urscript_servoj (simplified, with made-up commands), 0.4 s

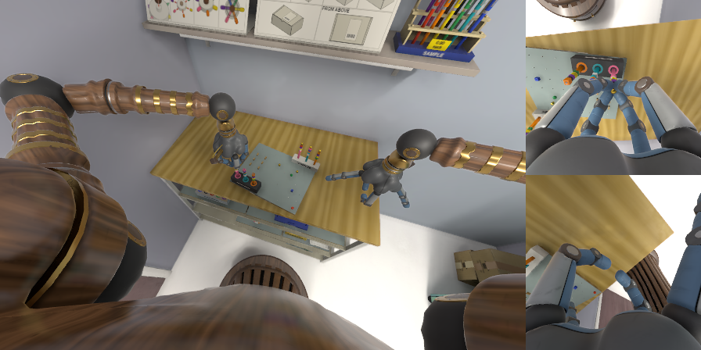R joints 71 95 -107 132 82 -74 -106, 493 -320 990, 0 0 -100, -98 22 0, 18, tips 0 -19 163, 146 0 157, 0 19 163, -146 0 158. L joints 57 92 -103 127 84 -78 14, 532 223 999, 0 0 -100, -54 84 0, 8, tips 0 14 178, 13 0 178, 0 -14 178, -14 0 178. Torso joints 389. Base. Camera 105 13 1620, 53 11 -84, 19 -98 0
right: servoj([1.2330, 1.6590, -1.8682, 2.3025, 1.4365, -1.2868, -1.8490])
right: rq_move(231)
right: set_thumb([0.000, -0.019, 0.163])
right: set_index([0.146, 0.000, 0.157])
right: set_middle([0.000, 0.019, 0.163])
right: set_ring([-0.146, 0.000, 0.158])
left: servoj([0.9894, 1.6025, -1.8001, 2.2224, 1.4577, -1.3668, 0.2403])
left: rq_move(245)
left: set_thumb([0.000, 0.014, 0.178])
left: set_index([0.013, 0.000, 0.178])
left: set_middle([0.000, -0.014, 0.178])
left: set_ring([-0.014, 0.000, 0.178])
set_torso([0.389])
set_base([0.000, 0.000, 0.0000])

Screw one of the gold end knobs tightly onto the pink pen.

right: servoj([1.2333, 1.6595, -1.8672, 2.3030, 1.4364, -1.2869, -1.8491])
right: set_ring([-0.145, 0.000, 0.158])
left: servoj([0.9768, 1.6386, -1.8225, 2.2206, 1.4746, -1.3323, -0.5054])
left: rq_move(255)
left: set_thumb([0.000, 0.010, 0.175])
left: set_index([0.004, 0.000, 0.174])
left: set_middle([0.000, -0.007, 0.174])
left: set_ring([-0.006, 0.000, 0.174])
set_base([0.000, 0.000, -0.0002])
